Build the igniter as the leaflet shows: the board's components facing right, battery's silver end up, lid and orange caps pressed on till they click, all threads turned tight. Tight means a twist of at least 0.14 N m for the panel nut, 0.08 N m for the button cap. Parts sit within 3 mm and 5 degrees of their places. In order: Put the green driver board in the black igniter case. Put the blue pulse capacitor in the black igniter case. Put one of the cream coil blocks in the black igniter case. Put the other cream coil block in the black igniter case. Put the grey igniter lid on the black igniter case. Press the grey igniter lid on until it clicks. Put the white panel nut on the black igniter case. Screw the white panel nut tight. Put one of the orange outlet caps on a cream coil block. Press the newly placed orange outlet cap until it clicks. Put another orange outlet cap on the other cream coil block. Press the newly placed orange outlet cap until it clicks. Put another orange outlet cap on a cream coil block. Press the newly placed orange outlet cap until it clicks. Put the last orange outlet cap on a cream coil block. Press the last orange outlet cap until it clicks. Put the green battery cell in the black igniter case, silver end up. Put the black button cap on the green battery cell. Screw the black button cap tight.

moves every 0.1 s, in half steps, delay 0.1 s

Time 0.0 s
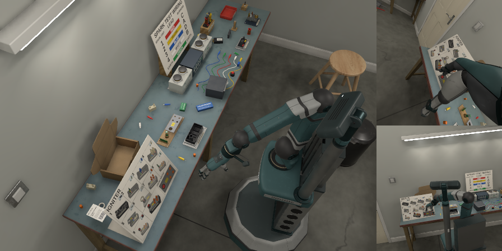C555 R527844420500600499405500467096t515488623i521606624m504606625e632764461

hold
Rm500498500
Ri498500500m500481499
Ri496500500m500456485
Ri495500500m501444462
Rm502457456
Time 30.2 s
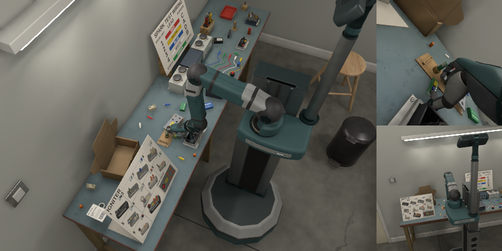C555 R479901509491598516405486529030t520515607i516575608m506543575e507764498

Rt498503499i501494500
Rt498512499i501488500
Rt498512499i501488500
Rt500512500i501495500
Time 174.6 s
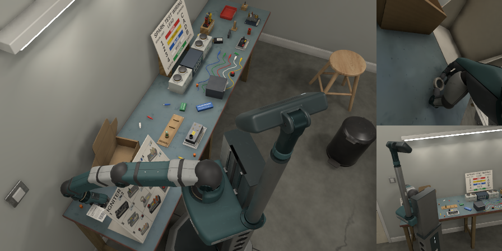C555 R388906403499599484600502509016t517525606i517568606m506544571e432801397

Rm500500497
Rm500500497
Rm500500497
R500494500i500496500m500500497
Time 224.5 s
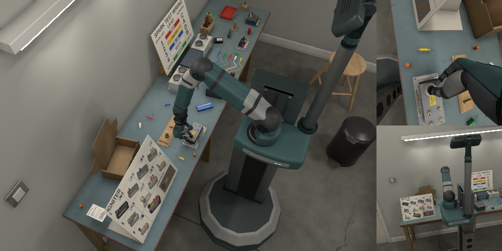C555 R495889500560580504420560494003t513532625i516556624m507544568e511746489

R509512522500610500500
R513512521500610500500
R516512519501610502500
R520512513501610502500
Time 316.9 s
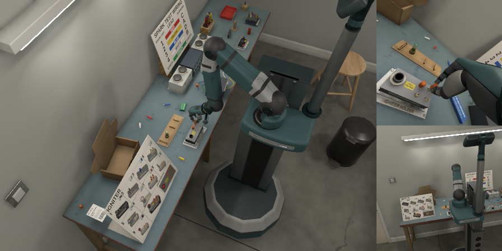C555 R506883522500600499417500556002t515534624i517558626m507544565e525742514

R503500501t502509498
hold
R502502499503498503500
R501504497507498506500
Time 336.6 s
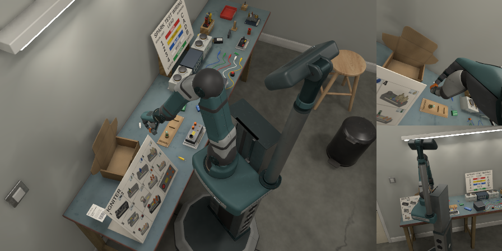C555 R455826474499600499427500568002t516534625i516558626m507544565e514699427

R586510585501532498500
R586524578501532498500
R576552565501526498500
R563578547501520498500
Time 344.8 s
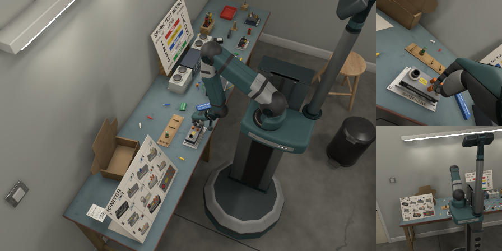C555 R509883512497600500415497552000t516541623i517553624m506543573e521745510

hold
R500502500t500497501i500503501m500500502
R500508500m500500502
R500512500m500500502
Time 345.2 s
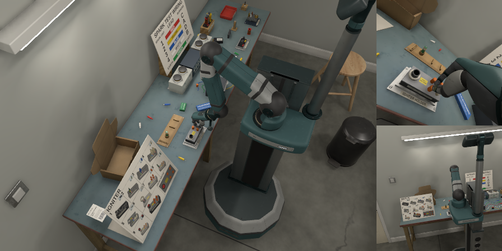C555 R509884512497600500415497552000t515539624i517555625m506543572e521746510

R500510500m500500502
R500506500
hold
Ri499500500
hold
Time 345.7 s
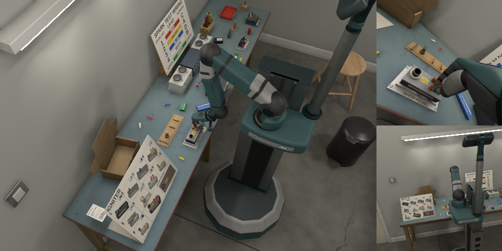C555 R509885512497600500415497552000t515539624i517556625m506543574e520748511

hold
R500504500
R500506500
R500508500i500500501
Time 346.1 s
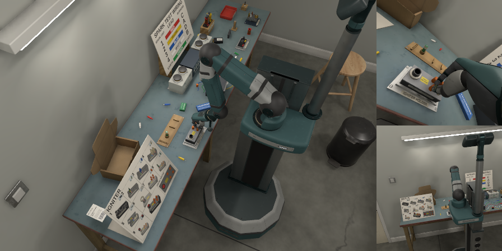C555 R509885512497600500415497552000t515538624i516556625m506543574e520748511

R500508500
R500510500t500499501
R500512500
R500516500
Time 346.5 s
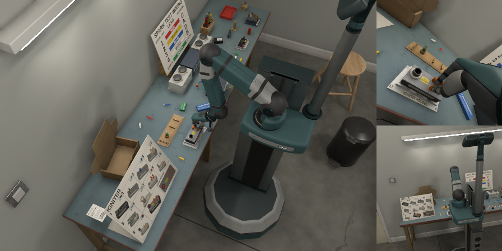C555 R509886512497600500415497552000t515538625i516555626m506543574e520748511

R500518500
Ri499500499
Ri500500499
R501506502t501501500
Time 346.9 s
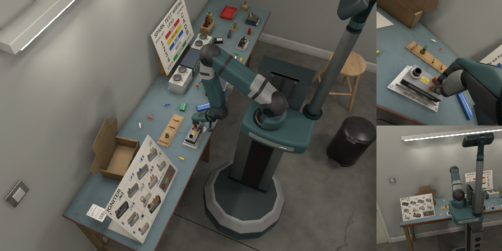C555 R509886512497600501415497552000t515538625i516556626m506543574e520749511

R501496502
R500486500
R500480500i500499500
R500484500
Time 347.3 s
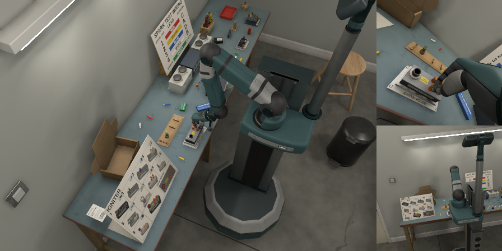C555 R510884513497600500415497552000t516538625i516556625m506543574e521745510

R500494500
Rt499500500
hold
R499500503t499495500i499505500
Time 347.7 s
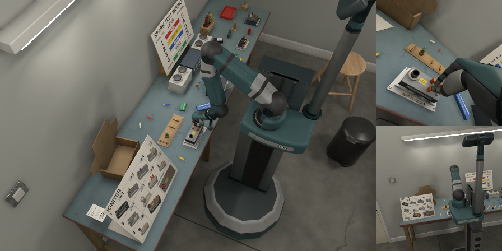C555 R509883513497600500415497552000t515538625i516555625m506543574e521745510

R491496515496506502500t500489500i499511500
R482492529493514505500
R471490545490522508500
R466490558489528511500
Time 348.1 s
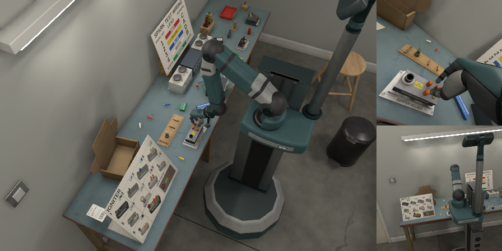C555 R506881518494600497421497561011t515528625i515565625m506543574e524743512

R462492564488530512500
R461494566488530512500
R459498567488530512500
R459504567488530514500
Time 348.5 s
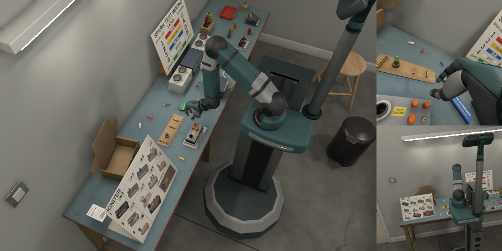C555 R496880531484598490436497577012t515528625i515566625m506543574e527742516

R460510569488530514500
R463514566488528514500
R469514556491522510500
R477512542493516509500
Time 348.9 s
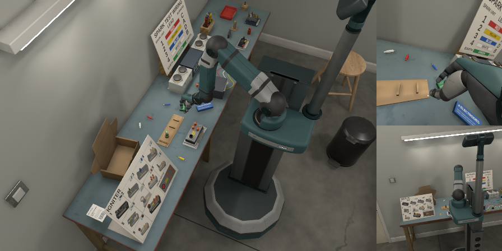C555 R488883544473595486453500588012t515528625i515566625m506543574e528747521

R489508524496510506500
hold
R501500502
hold
B499500500
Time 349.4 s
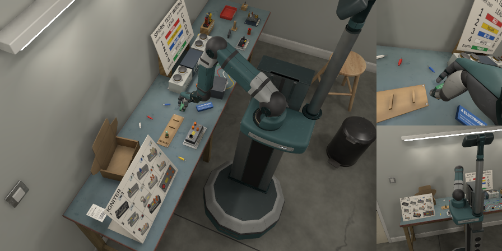C555 R486884547470594485457500590012t515528625i515566625m506543574e528748522

B494500500
B483500501
B470500501
B458500501
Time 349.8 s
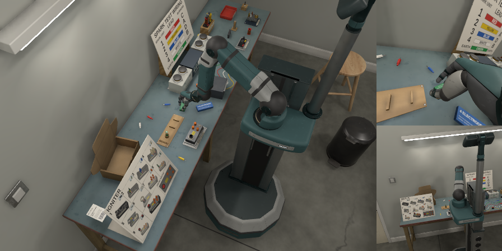C555 R487884551470594486457500590012t515528625i515566625m506543574e530748528

B449500501
B442500502
B437500503
B434500503
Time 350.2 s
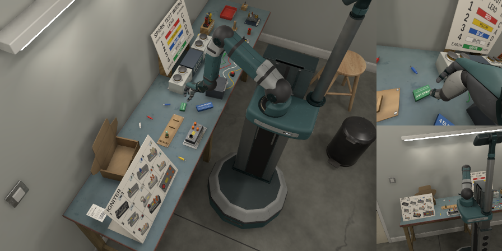C555 R497884571470594485456500590012t515528625i515566625m506543574e540748549

B435500503
B438500503
B444500503
B452500503
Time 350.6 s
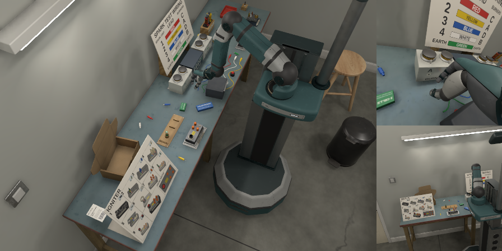C555 R508884595470594485455500590012t515528625i515566625m506543574e551748573

B462500502
B474500501
B486500501
hold
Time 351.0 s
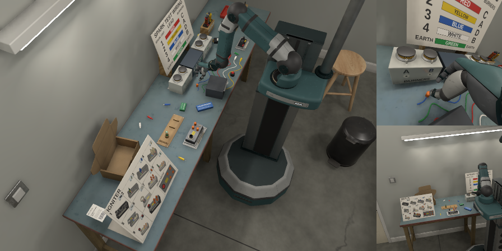C555 R513884608470594485455500589012t515528625i515566625m506543574e555748583

hold
hold
hold
R500502500
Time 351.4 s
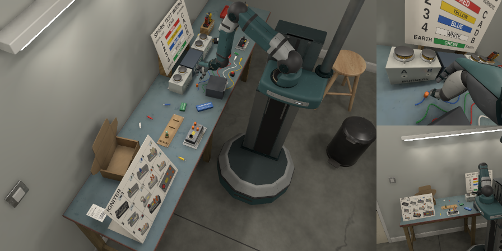C555 R513884608470594485455500589012t515528625i515566625m506543574e555748583

R497514497
R493526494500498500500
R496520495
R499508498
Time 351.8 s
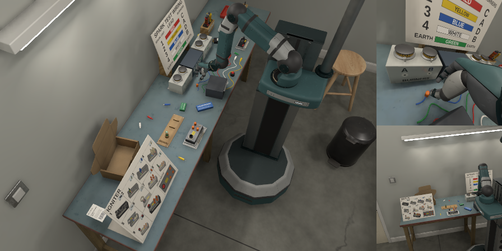C555 R512887607470594484454500589012t515528625i515566625m506543574e554752584

hold
hold
R499516498
R499532498
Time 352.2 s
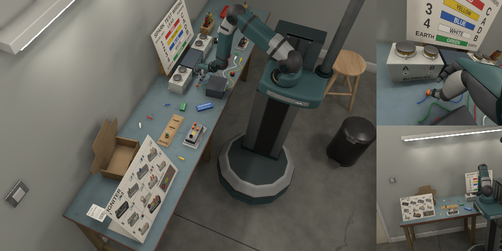C555 R512888607470594485454500589012t515528625i515566625m506543574e554753584

R499538496500498500500
R496536495
R494532496
R495528498500498500500
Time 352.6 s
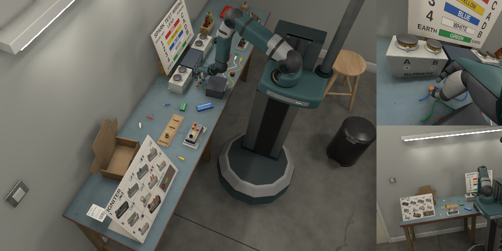C555 R512896606470594484453500588012t515528625i515566625m506543574e551761585

R497516499
hold
R500500500
Rt500507500i500495500
hold
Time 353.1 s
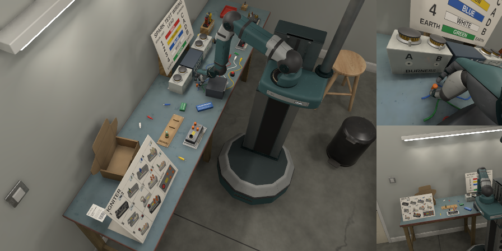C555 R511899606471594484453500588012t515528625i515566625m506543574e551763585

Rt500507500i500495500
Rt500506500i501494500
Rt500506500i501494500
Rt500503499i500497499
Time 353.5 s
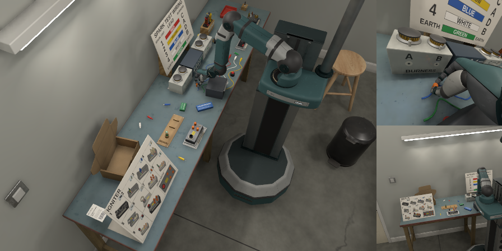C555 R511899606471594484453500588002t515535625i516561626m506543574e551763585

Rt501507497i501494497m500500498
Rt501508497i501494497m500500497
Rt500510497i501492498
Rm500500497
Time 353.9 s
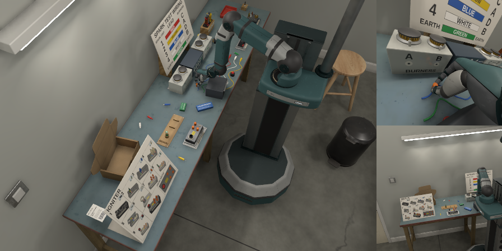C555 R511899606471594484453500588001t515536625i516560625m506544572e551763585

Rt501508498m500500497
hold
Rm500500497
R500498500
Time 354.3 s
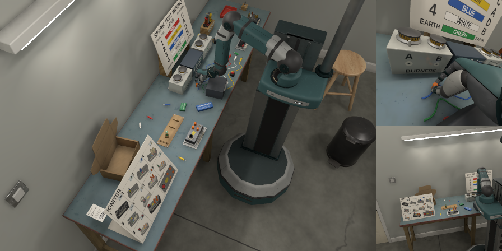C555 R511899606471594484453500588001t515536625i516560626m506544569e551763585

R500484500m500500497
R502468499
R505454496m500500497
R510452492
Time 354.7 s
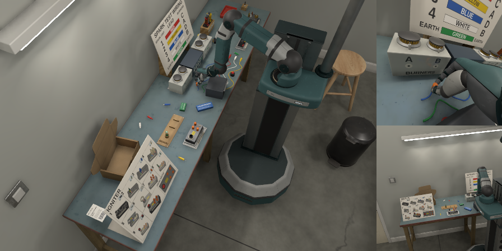C555 R511894606471594484453500588001t515536625i516560626m506544566e552757584

R512456491
R512464491
R507478495
hold
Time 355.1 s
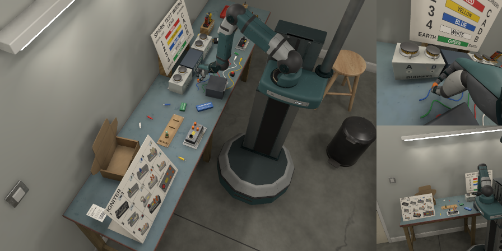C555 R514885604470594484453500588001t515536625i516560626m507544564e554749582

hold
hold
B503500500
B511500500
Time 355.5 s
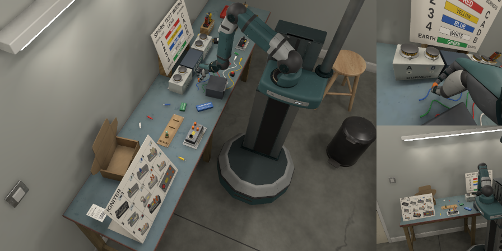C555 R514885604471594484453500588001t515536625i516560626m507544564e554749582

B523500500
B536500499
B547500499
B555500499
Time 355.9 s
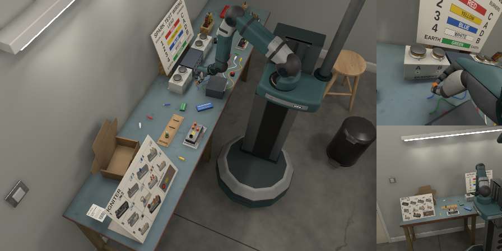C555 R509885594471594484453500588001t515536625i516560626m507544564e548749569

B561500499
B565500499
B566500499
B564500499
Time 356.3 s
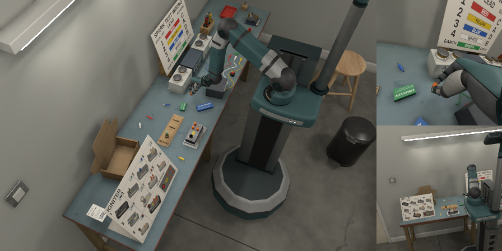C555 R498885570471594484453500588001t515536625i516560626m507544564e538749545

B560500498
B553500499
B545500499
B535500499
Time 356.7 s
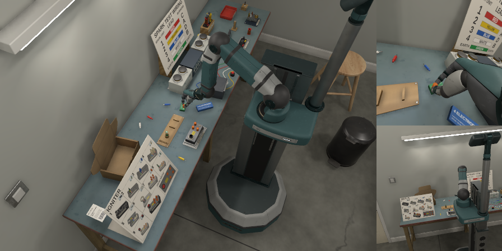C555 R489885548471594485453500588001t515536625i516560626m507544564e528749524

B523500499
B510500500
hold
hold
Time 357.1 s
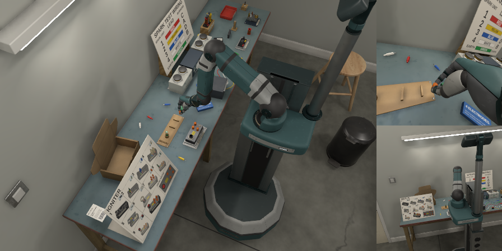C555 R485885541471594485454500589001t515536625i516560626m507544564e526749518

R523496482 B500500500
R549490461501502502500
R571486445
R585486437499504503500
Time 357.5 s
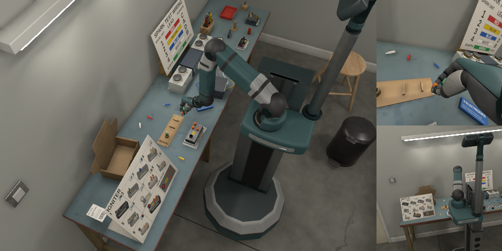C555 R492884536469594485454499589001t515536625i516560626m507544564e527747518

R587486432500504504500
R583488434500504504500
R563502448
R540514466
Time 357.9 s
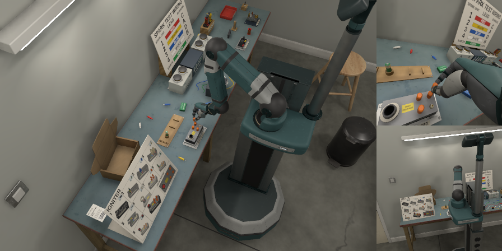C555 R510881522467593486457498590001t515536625i516560626m507544564e527749519

R519514484
hold
hold
hold
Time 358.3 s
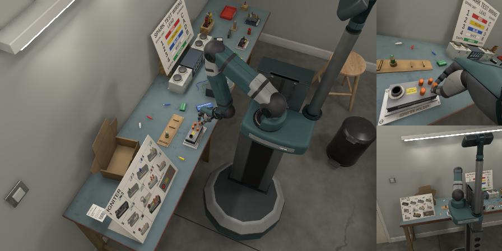C555 R514883519467593486457499590001t515536625i516560626m507544564e526752520

hold
hold
hold
R499500498
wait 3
R500506500503500501500
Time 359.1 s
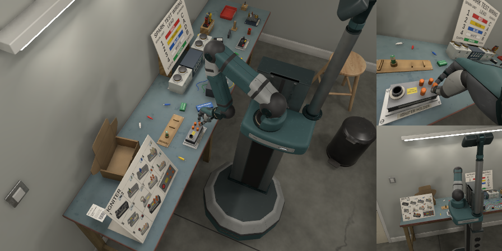C555 R514883519467593485457499590001t515536625i516560626m507544564e526752519

R500512500503498503500
R500518500
R500518500
R500512500
